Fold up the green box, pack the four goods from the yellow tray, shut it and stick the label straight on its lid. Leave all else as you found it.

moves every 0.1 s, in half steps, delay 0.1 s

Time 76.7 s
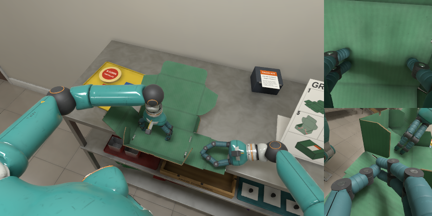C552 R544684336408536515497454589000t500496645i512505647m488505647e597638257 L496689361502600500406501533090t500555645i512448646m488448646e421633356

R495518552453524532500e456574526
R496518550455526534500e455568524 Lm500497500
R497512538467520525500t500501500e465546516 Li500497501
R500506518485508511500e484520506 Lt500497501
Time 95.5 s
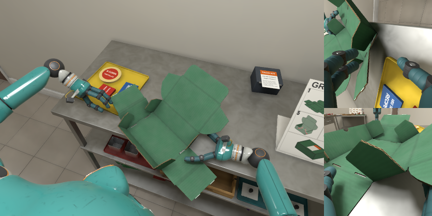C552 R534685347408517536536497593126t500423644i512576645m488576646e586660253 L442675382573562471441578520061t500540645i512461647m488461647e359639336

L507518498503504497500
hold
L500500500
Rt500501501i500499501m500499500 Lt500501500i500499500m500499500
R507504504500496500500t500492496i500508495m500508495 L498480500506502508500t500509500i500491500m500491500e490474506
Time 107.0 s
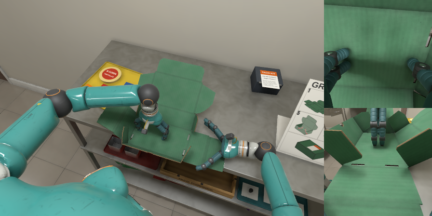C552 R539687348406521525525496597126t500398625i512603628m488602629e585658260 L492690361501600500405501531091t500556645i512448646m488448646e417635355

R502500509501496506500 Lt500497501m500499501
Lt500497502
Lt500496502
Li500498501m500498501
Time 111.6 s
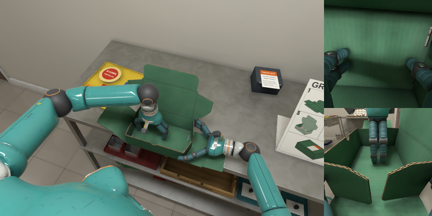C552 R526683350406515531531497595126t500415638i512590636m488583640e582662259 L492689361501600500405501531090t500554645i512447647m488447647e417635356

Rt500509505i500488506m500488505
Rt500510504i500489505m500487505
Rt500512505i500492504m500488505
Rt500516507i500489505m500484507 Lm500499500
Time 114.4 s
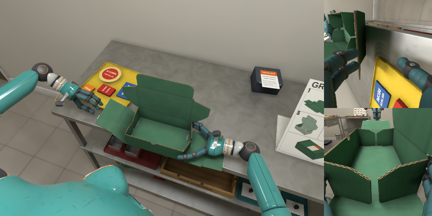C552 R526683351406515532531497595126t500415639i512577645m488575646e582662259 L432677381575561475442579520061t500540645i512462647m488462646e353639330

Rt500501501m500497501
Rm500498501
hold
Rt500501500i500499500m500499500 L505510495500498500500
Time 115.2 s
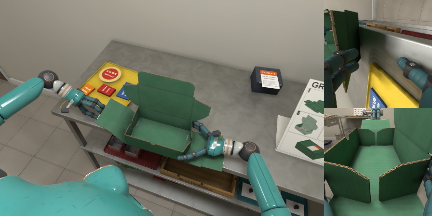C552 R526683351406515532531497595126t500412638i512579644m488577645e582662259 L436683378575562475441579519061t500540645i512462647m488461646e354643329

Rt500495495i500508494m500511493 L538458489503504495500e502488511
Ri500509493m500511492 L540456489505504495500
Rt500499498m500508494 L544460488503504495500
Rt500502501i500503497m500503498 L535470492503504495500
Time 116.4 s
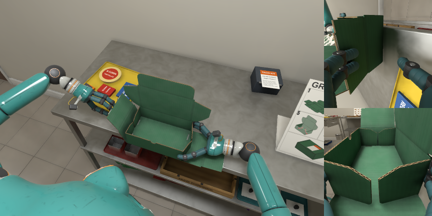C552 R526683351406515531531497595126t500418640i512574644m488574645e583663259 L448671375577559475447581525061t500540645i512462647m488461646e356641332

Rt500505503i500498502m500493504
Rt500503502i500499501m500493503 L500500500
Ri500499501m500494503
Rt500502501m500495502
Rt500502501i500499500m500498501
Rt500500499i500500499m500501500
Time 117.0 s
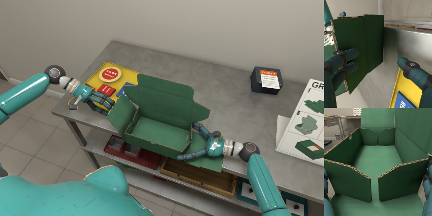C552 R526683350406515532532497595126t500416640i512578645m488576646e583663258 L448671375577559475447581525062t500540645i512462647m488461646e356641332

Rt500499499i500502499m500502499
Rt500497498i500503498m500503498
Rt500497498i500503498m500503498
Rt500492494i500510492m500512491
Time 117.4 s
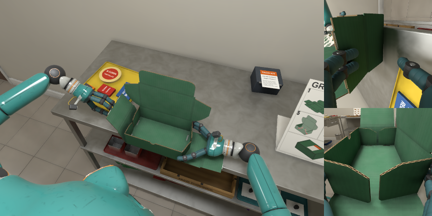C552 R526683350406515532531497595126t500413638i512581643m488579644e583663258 L448671375577559475447581525062t500540645i512462647m488461646e356641332

R500500500t500488490i500517488m500519486
Rt500490491i500517488m500514490
Rt500494493i500512490m500506495
Rt500498497i500508493
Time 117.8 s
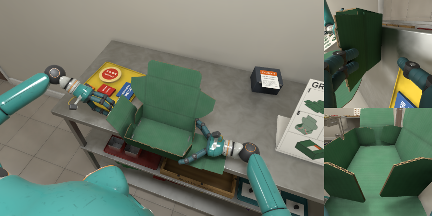C552 R526683350406515532531497595126t500401629i512596632m488595633e583663258 L448671375577559475447581525062t500540645i512462647m488461646e356641332

Rt500504503i500499500m500497502
Rt500513509i500493505m500492505
Rt500523515i500483510m500483510
Rt500531516i500476513m500476511
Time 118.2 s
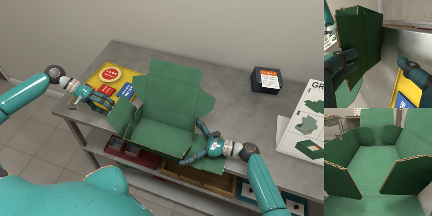C552 R526683350406515531531497595126t500402628i512596633m488592635e583663258 L448671375577559475447581525062t500540645i512462647m488461646e356641332

Ri500478511m500480508
R500498500t500527510i500475509m500476507
Rt500527509i500478507m500473508
Rt500525510i500481507m500475509
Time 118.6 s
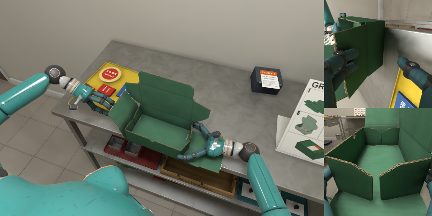C552 R526683350406515531531497595126t500421640i512577643m488576643e583663258 L448671375577559475447581525062t500540645i512462647m488461646e356641332

Rt500518508i500488506m500481508 Li500499499
Rt500511505i500495503m500486506
Rt500505503i500500501m500491504
Rt500498500i500501500m500505498
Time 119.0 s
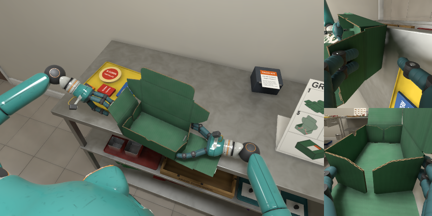C552 R526683350406515531531497595121t500429646i512570647m488565649e583663258 L448671375577559475447581525062t500540645i512462646m488461646e356641332

Rt500496499i500502499m500509496 Li500499500
Rt500490495i500510495m500516493
Rt500487493i500516491m500517492
hold
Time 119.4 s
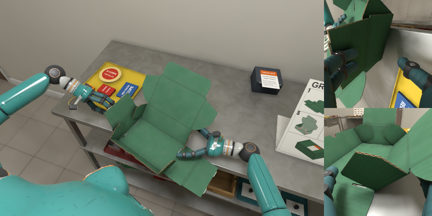C552 R526683350406515532531497595126t500424645i512574646m488572646e583663258 L448671375577559475447581525062t500540645i512461646m488461646e356641332

Ri500509494
Ri500505497
hold
Ri500501500
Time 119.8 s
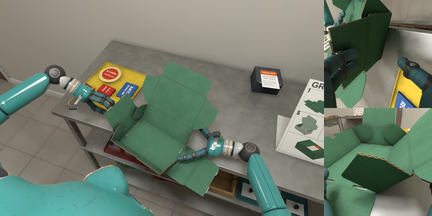C552 R526683350406515532531497595126t500414639i512588638m488585640e583663258 L448671375577559475447581525062t500540645i512461646m488461646e356641332

Ri500499501 L490498506
Ri500498501 L471492520
Ri500497502 L453486532
Ri500497502 L448484535
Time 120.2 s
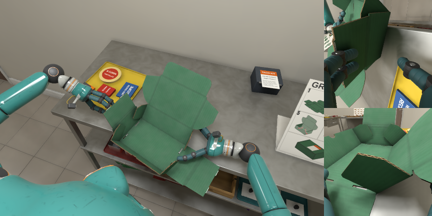C552 R526683350406515532531497595126t500414639i512589638m488585640e583663258 L446670377577559475447581525062t500540645i512461646m488461646e355640332

Ri500497502 L455482532501500502500t500508500i500492500m500493500
Ri500497501 L464478528502502507500t500514500i500486500m500486500
L486468517506508518500
L517456504514516536500i500493500
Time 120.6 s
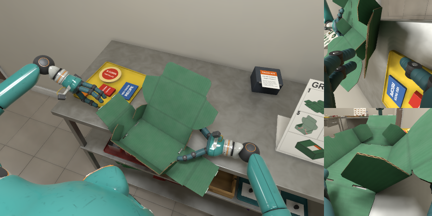C552 R526683350406515532531497595126t500414639i512585640m488585640e583663258 L436666384576560475445580526075t500547646i512454646m488455647e355637334

R507500498 L543446494520520552500
R522496493e510488494 L554442489521522557500
R535494490e515484489 L560448484522520553500
R538494489i500501500 L568460475520516546500
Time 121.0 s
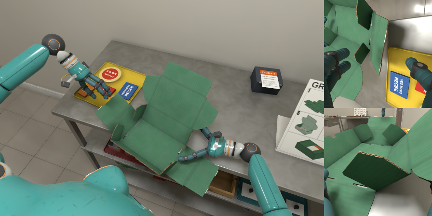C552 R528683349406515532531497595126t500414639i512584640m488585640e584662257 L442656383548584476428554543089t500554645i512448646m488447646e364624345

R538496487 L583480465518510537500
R540494487 L598496454516504529500e585480539
R538494487 L605510448513500522500e590486534
R534494488 L606512446514500520500
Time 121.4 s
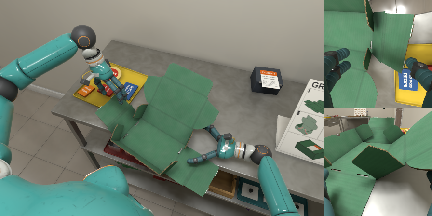C552 R536681347406515532532497595126t500414639i512585640m488585640e586659255 L459651376520597486420525555089t500554645i512448646m488447646e382617355

R526498486t500493495i500507495m500507495 L604518447514500520500e607484526
R513500482500504500500t500485487i500516489m500517489 L599520450514500520500e607472518
R497504479500508500500t500486487i500516489m500516489 L582536458511500515500e590474510
R483508477500508500500 L554556472506500508500e557502502
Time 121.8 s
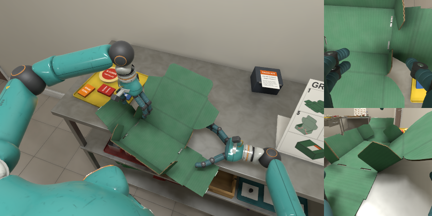C552 R541681343407515533533497594126t500407634i512592636m488592636e588658251 L480655365505600496418506557089t500554645i512448646m488447646e405613360

R477510478500508500500 L528578486501500502500
R475510477500510500500 L514592495
R475510475500510500500 L509596498
R475510475500508500500 L505588497
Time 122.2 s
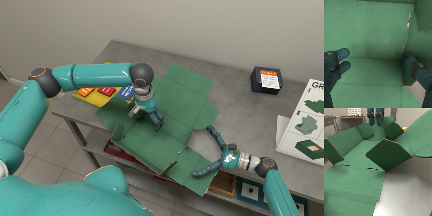C552 R537683339409516539539497592126t500400626i512601630m488601630e588660243 L488671361500600499418501557089t500554645i512448646m488447646e413618359

R475510475500508500500 L502576499
R473512475500510500500 L500562500
R473512475500510500500 L500548502
R475510475500508500500e498502467 L500538500e499528494
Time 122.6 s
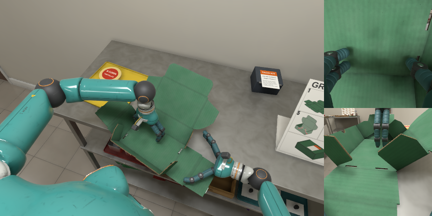C552 R531685334412516545545497589126t500400626i512601630m488601630e587661234 L489687360501600499418501557089t500554645i512448646m488447646e413627358

R480508481502506500500e500500475 L500530500
R490508491500504500500e499502485 Li500499501
Re499502496 Li500498501
Lt500498501i500497501m500498501
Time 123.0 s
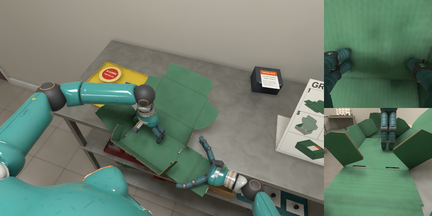C552 R527687329415516549550496587126t500400626i512601630m488601630e586662228 L489690360502600500418502557090t500556645i512449646m488449646e414630357

hold
Lt500497502m500497501
Li500496502
R502496507
R504494507 Lt500497501i500495501
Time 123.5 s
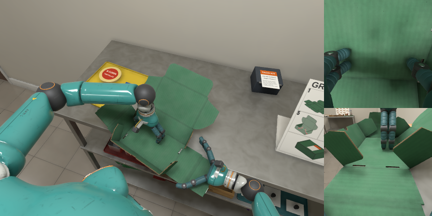C552 R527687329415516549550497587126t500400626i512601630m488601630e586662228 L489689360501600499418501557090t500555645i512449646m488448647e414629357

Lt500497501m500496500
hold
R501500504 Lt500497501i500495501
hold
R500504516500496500500 Lt500496501i500494501
R496510532502492500500
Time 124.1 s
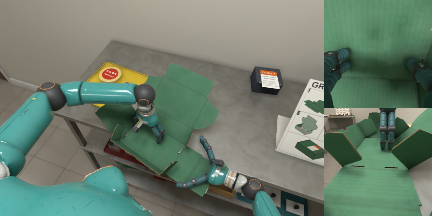C552 R527687330415516549550497587126t500400626i512601630m488601630e586662229 L489689360501600499418502557090t500555646i512448647m488447647e414629357

R488512542502492500500
R480510540500492500500 Lm500501500
R473504535500494498500 Li500493500m500502500
R470500530500496498500
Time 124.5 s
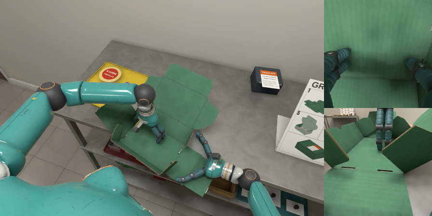C552 R525689337412515544544496590126t500400626i512601630m488601630e584665238 L489689360501600499418501557091t500555646i512448647m488445647e414629357

R469496509502496500500
R472490487502498500500 Lm500502500
R474488473e510492476
R476488473500502498500i500502499
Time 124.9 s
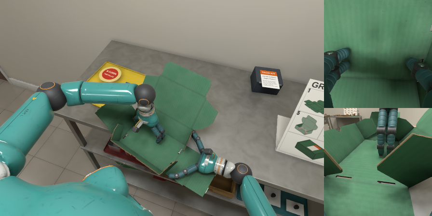C552 R518688338411515542542495591126t500400626i512601629m488601630e583666242 L489689360501600499418501557091t500554646i512448646m488446647e414629357

R477490484500510498500i500502499 Lm500502500
R480492499500518500500t500501502m500499501 Li500492501
R487492509502522500500t500502502i500495504m500498502 Lt500496501m500502500
R492492515502520500500t500504504i500493506m500496503 Li500492500m500502500
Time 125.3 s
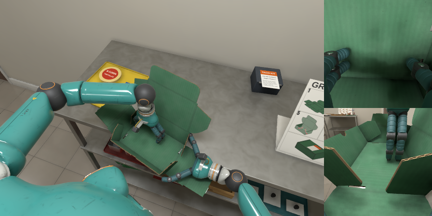C552 R513686335414516549549495587126t500399626i512606625m488601630e584665236 L489689360501600499418501557090t500554646i512448646m488446647e414629358

R495494513500512500500m500497502 Li500492500m500501500
R498496510t500504503 Lm500499500
R500498508m500498501 Lm500499500
R502498507500500500500i500496503m500498501
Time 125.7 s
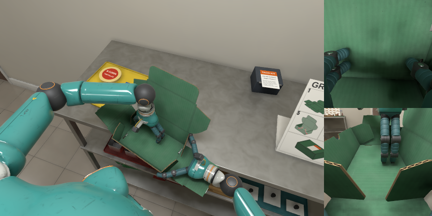C552 R512685337419515557557495582126t500401629i512603628m488597632e584665234 L489689361501600499418501557089t500554646i512448647m488448646e414629358

Rt500503502
R502498507 Lt500496500i500492500
Rt500503503m500499501
R503498505498500500500 Li500492500
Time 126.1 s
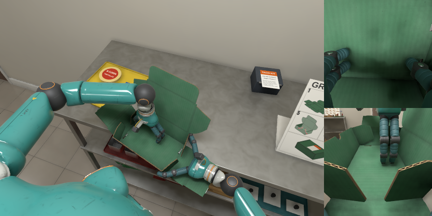C552 R513684337419515557557495582126t500403629i512601630m488595633e584665234 L489689361501600499418501557089t500554646i512447647m488447646e414629358

Li500492500
R501500504500500500500t500503503i500497502 Lt500497501
Rt500503502m500499500
Rt500504502i500497502
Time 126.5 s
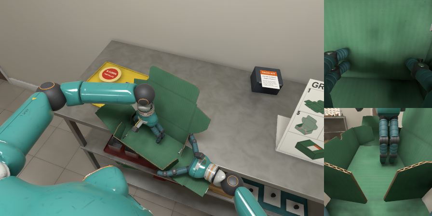C552 R513684337419515557557495582126t500403631i512600630m488594634e585665234 L489689361501600499418502557090t500554645i512447646m488447646e413630358

Rt500504503i500497502m500498501
hold
Rt500504503
Rt500505503i500497502m500498501 L500528498
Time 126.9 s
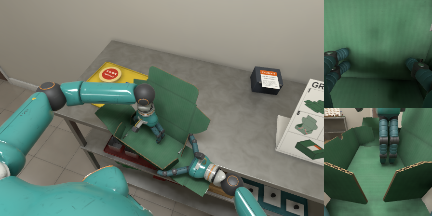C552 R513684337419515557557495582126t500405631i512598631m488593635e585665234 L489689361501600499418501557090t500554645i512447646m488447646e413629358

L500516498
R501500506t500504503 L500506498t500497501
R504500509500498500500t500505504i500496503m500497502 L502504500500498500500t500498501i500492500
R507500514500494500500t500506505 L503504503500494500500t500498501i500496500
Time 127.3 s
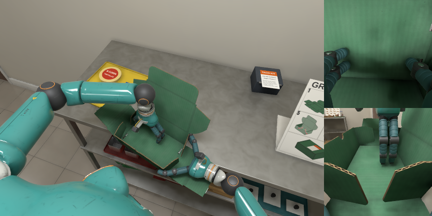C552 R513684337419515557557496582126t500406632i512597632m488591636e585665234 L489689361501600499418501557092t500554645i512443647m488447646e413629358

R512502519500492500500t500507505i500495503m500496502 L504504507500490500500t500497501m500501500
R515502524500490498500t500508505i500493504m500495502 L506504510500488500500t500493500i500506501m500505501
R516504527500488498500i500493504m500495502 L507504512498488500500t500487499i500512501m500510500
R518502527500486500500t500504503i500496502 L507504512499486498500t500480499i500517501m500515500
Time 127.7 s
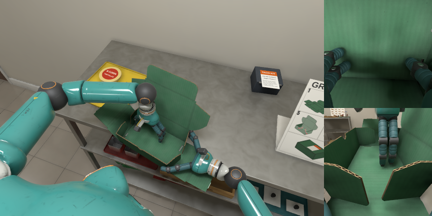C552 R515684341416515552552495585126t500409635i512594634m488587638e584665239 L490689362500600500414500552091t500553646i512440647m488448647e415629358

R518504527500486500500t500501501i500499500 L507506512498484500500i500514501
R518504527500486500500t500499500m500500501 L507506512500484500500t500496500i500508500m500503500
R518504527500486500500t500499499m500501500 L507506512500486500500t500506500m500495500
R518504527499486498500t500499499m500502499 L505506512500486500500t500510500i500501499m500492500
